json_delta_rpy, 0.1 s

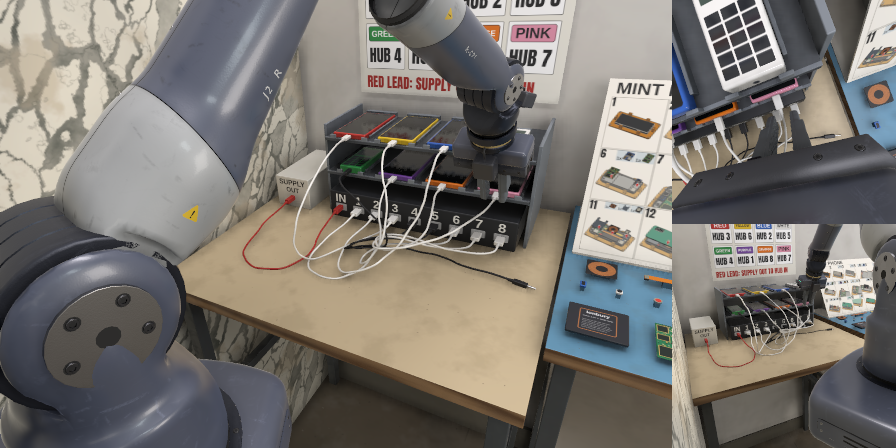R 546 -399 127, 36 -20 -91, -49 -87 0, 20. Base. Camera -161 -204 471, 87 10 -49, 7 -100 -7

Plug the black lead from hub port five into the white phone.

{"arm": {"position": {"x": -6.5, "y": 2.1, "z": 1.0}, "rotation": {"roll": 0.1, "pitch": 0.1, "yaw": -3.9}}}
